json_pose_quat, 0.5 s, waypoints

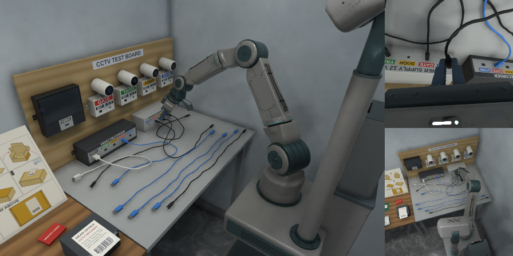R 696 -63 104, 48 17 -86, -34 94 -1, 10. Base. Camera -84 785 717, 49 -71 -51, -81 -59 3
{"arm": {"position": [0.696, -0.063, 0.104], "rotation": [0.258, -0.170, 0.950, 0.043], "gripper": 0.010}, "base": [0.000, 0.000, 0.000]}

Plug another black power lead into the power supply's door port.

{"arm": {"position": [0.728, -0.149, 0.054], "rotation": [0.264, -0.025, 0.964, 0.001], "gripper": 0.000}}
